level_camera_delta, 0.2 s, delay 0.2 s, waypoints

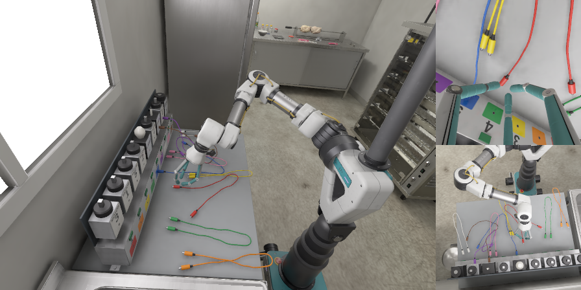R -93 723 651, -38 93 -4, 7 -1 -100, 19, tips 0 -26 199, 9 5 199, -9 5 200. Base. Camera 781, 6 61 79, 100 -9 0

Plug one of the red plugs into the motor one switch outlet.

R500511500500500500501t500500499i500500500m500500500 B500500500
